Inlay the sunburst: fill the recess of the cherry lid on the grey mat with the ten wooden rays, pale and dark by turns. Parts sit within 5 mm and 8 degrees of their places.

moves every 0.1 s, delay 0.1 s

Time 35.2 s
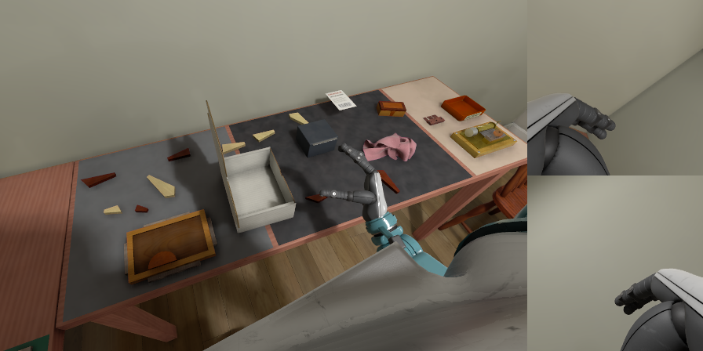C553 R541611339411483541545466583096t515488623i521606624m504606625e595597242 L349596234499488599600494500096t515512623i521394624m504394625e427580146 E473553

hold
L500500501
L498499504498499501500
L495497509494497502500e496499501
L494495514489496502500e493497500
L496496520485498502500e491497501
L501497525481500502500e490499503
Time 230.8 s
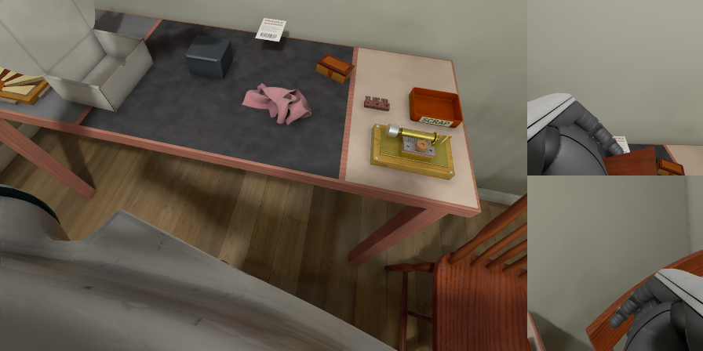C560 R644581290473557577594500533024t515519624i515574625m506544574e620498204 L449538379580559493490501400012t515473624i515434625m507456568e380539296 E526560

B491551501
B490556500
L499500500 B489560500
B489563501
B488566501
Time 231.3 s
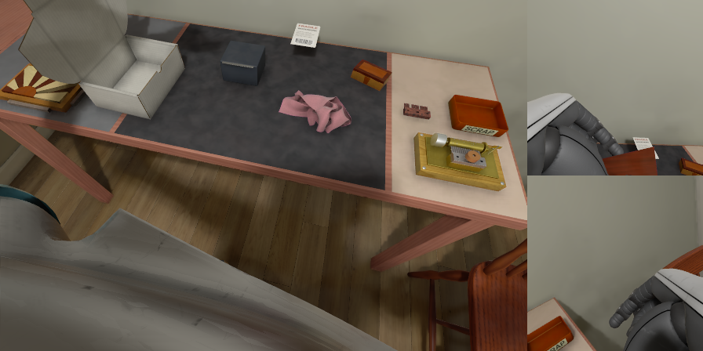C560 R644581290473557578594500533024t515519624i515574625m506544574e620498204 L449538379581559493490501400012t515473624i515434625m507456568e380539296 E526560

B488568501
B487570500
B487570500
B488569501
B488568501
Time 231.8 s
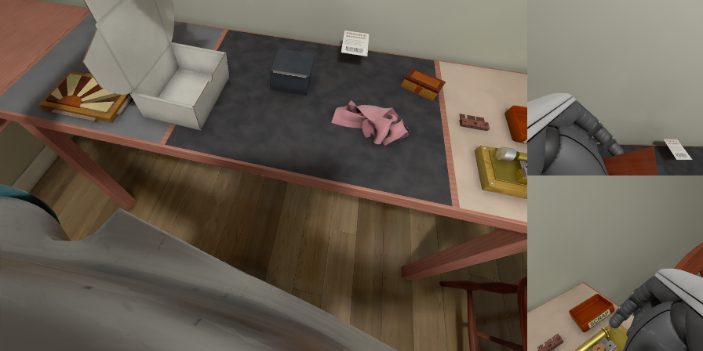C560 R644581289473557578594500533024t515519624i515574625m506544574e621498204 L449538379581559493490501400012t515473624i515434625m507456568e380539296 E526560

B488566501
B489563500
B489559500
B490555501
B491550501
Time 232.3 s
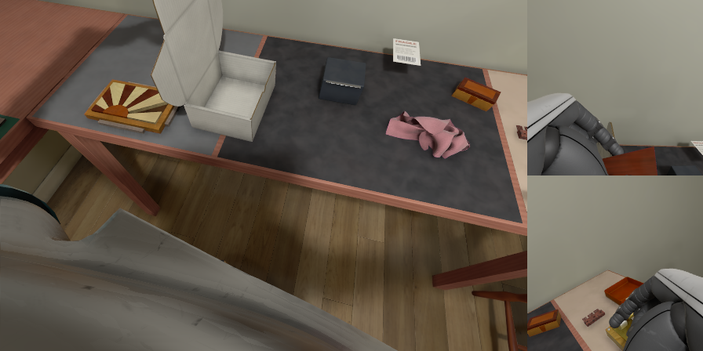C560 R645581289473557578595500533024t515519624i515574625m506544574e621498204 L449538379581559493490501400012t515473624i515434625m507456568e380539296 E526560

B492544500
B493537500
B495531501
B496524501
B497517500
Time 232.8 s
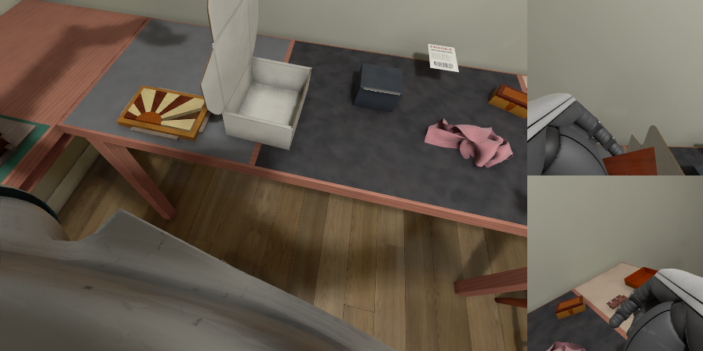C560 R645581289473557578595500533024t515519624i515574625m506544574e621498204 L449538379581559493490501400012t515473624i515434625m507456568e380539296 E526560

B498509500
hold
hold
hold
hold
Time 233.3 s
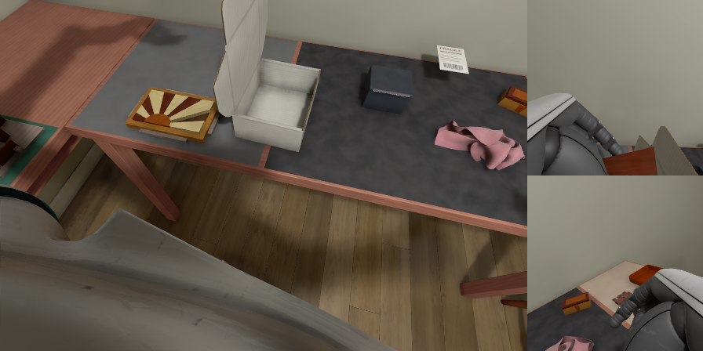C560 R644581289473557577595500533024t515519624i515574625m506544574e620498204 L449538379581559493490501400012t515473624i515434625m507456568e380539296 E526560

hold
L501511499500499500500
L502523497500497500500
L503537496500496500500
L504545496500495500500
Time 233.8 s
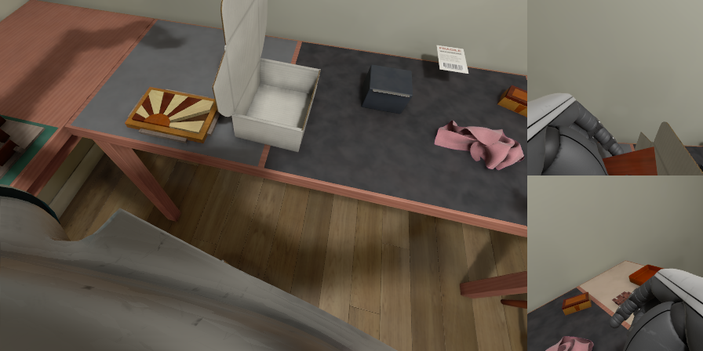C560 R644581289473557577594500533024t515519624i515574625m506544574e620498204 L449543378581559494492501400012t515473624i515434625m507456568e380542295 E526560

L505550495500494500500
L505551495500494500500e499524485
L504552494500495500500e499520484
L504553494500495500500e499517485
L504552495499494499500
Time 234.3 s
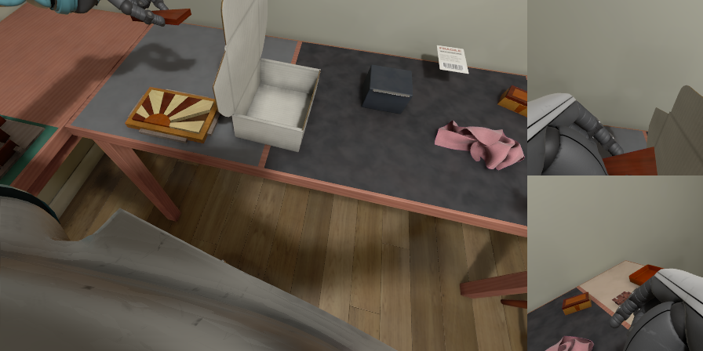C560 R644581290473557577594500533024t515519624i515574625m506544574e621499204 L452571376581559503502501400012t515473624i515434625m507456568e379558286 E526560

L505552495499494500500
L505552495500494500500
L504552495500494500500
L503552495500494500500
L503552496500494500500
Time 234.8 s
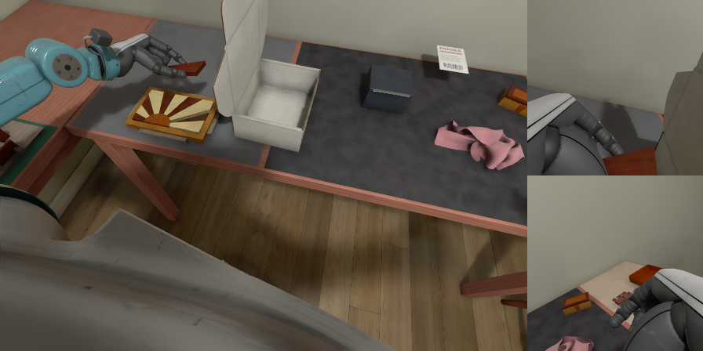C560 R644581289473557577595500533024t515519624i515574625m506544574e621498204 L454596374581558510512500401012t515473624i515434625m507456568e380565282 E526560

L504551495500494500500
L504549496500495500500
L503541497500496500500
L502530498500496500500
L501516499
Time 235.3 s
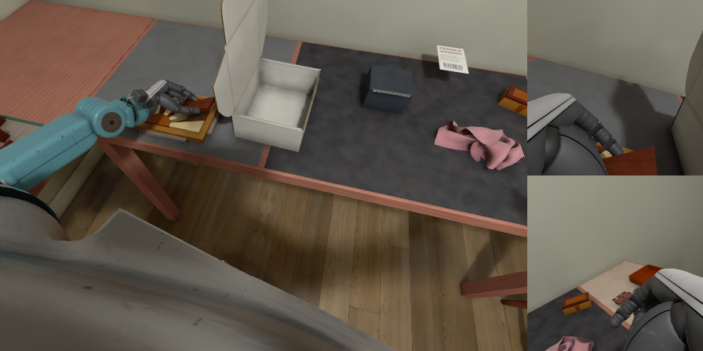C560 R644581289473557577595500533024t515519624i515574625m506544574e621498204 L456621372580558517521500402012t515473624i515434625m507456568e389581277 E526560

hold
hold
L499500500
hold
L500501500500500498500
L500504500502501494500
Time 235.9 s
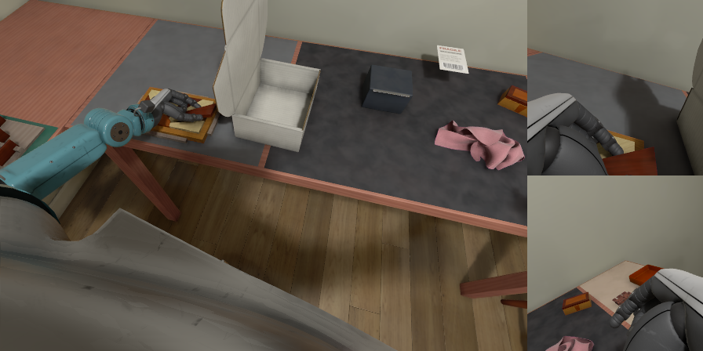C560 R644581289473557577594500533024t515519624i515574625m506544574e621498204 L456625371579558519523500403012t515473624i515434625m507456568e391585275 E526560

L498506500503500493500
L497505500
L499503501
L500501503
L499500504
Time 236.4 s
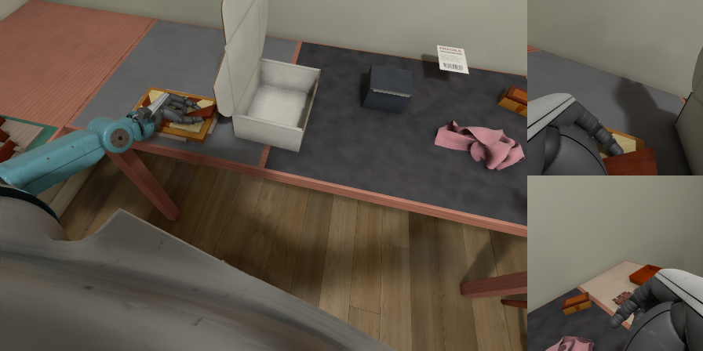C560 R644581289473557577594500533024t515519624i515574625m506544574e621498204 L456627372583552521523501403012t515473624i515434625m507456568e389581278 E526560

L499500503
L497500499
L494499496500500502500
L491500494
L491500496499500501500
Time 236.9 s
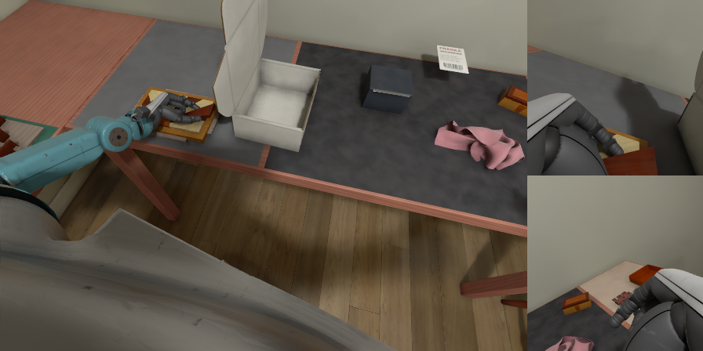C560 R644581289473557577594500533024t515519624i515574625m506544574e621498204 L454627372583553521523502403012t516473624i515434625m507456568e388579279 E526560

L492501498
L493501499
L495501499t500498500i500502500
L498501499t499500500i500501500
Lt500501500i500499500
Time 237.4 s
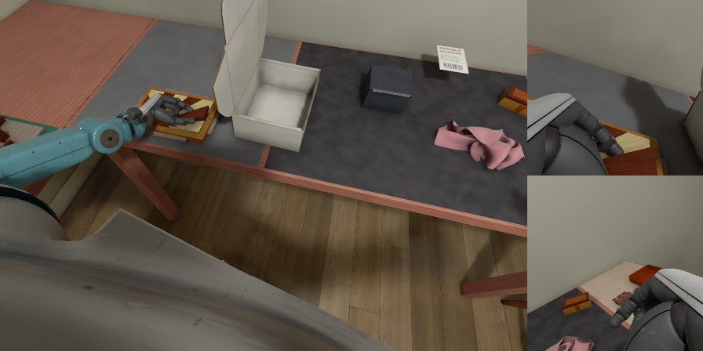C560 R644581289473557577594500533024t515519624i515574625m506544574e621498204 L450628371582553520523501403013t516473624i515434625m507456568e384574280 E526560

Lt500502500i500498500
Lt500502500i500498500
Li500498500
L500500500
Lt499502500
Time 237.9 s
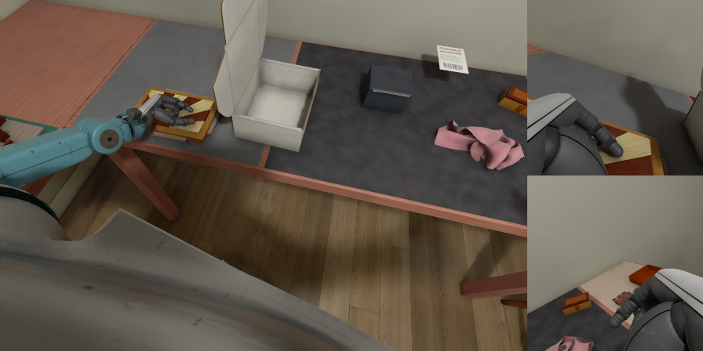C560 R644581289473557577594500533024t515519624i515574625m506544574e621498204 L450628370582553520523501403016t516475624i515432625m507456568e384574280 E526560

Li499498500
hold
hold
Li500499500
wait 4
L500498500
L500494500
L500489500t499500500m500500502
L500485501t500503500i500497500m500501503
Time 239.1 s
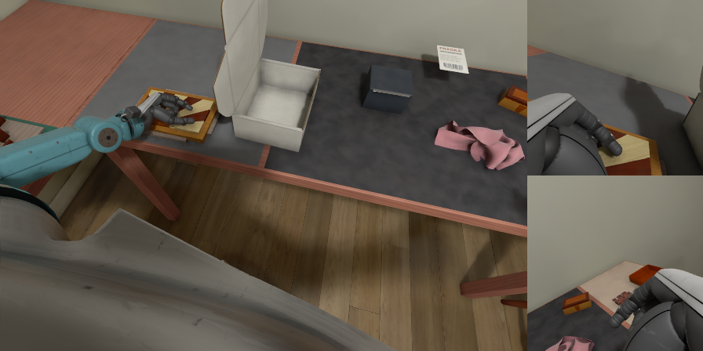C560 R644581289473557577594500533024t515519624i515574625m506544574e621498204 L450626370582553520523501403018t515476624i515430625m507456568e384574279 E526560

L503479507t500509500i500491500m500500504
L507474513t500514500i500486500
L511469521t500516500i500484500m499499503
L512467526
L513467528
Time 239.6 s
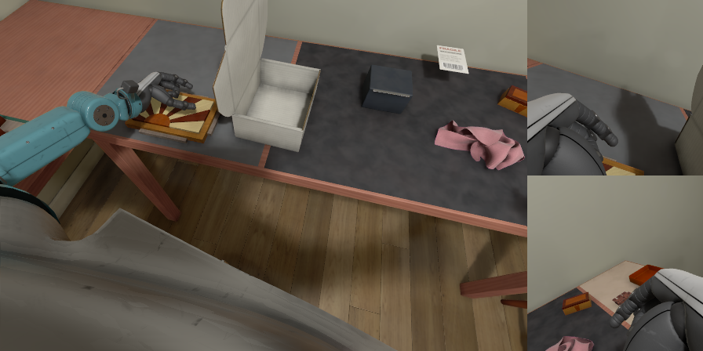C560 R644581289473557578595500533024t515519624i515574625m506544574e621498204 L453613377582553520523501403042t515492624i515414625m506456573e386577279 E526560

L513469527
L511475522
L508483516
L504491508
hold
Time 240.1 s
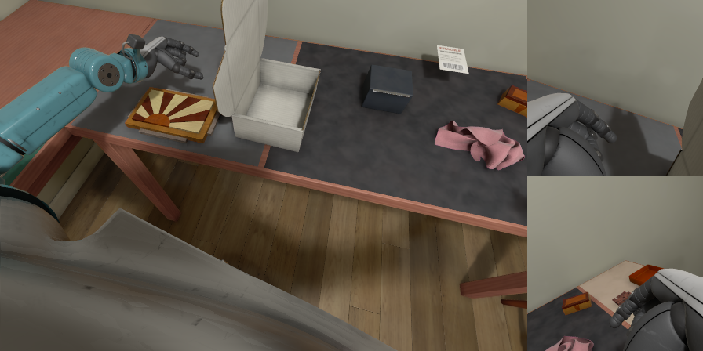C560 R644581289473557577595500533024t515519624i515574625m506544574e621498204 L459600388582553520523501403047t515496624i515411625m506456574e391577290 E526560

hold
L500500500
hold
hold
hold
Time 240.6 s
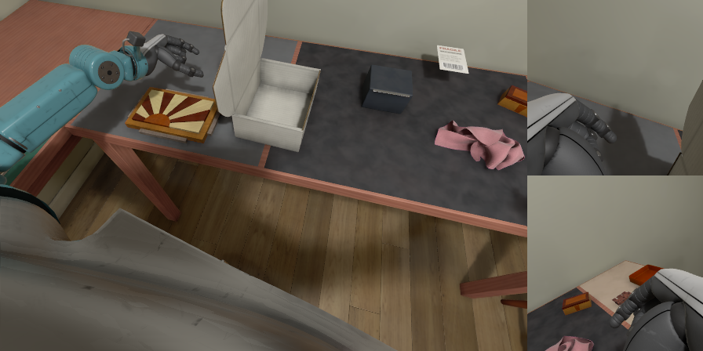C560 R644581289473557577594500533024t515519624i515574625m506544574e621498204 L459600388582553520523501403047t515496624i515411625m506456574e391577290 E526560

hold
hold
hold
hold
hold
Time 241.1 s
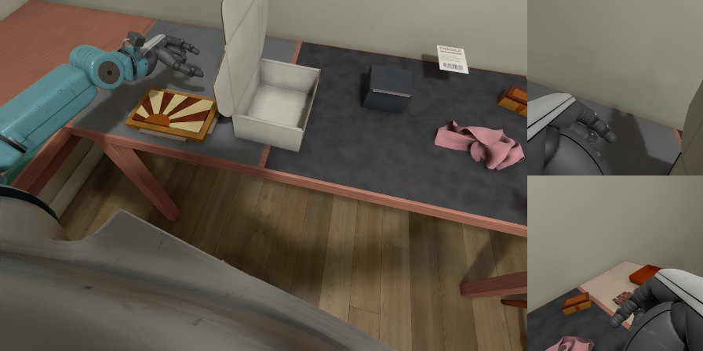C560 R644581289473557577594500533024t515519624i515574625m506544574e621498204 L459600388582553520523501403047t515496624i515411625m506456574e391577290 E526560

done
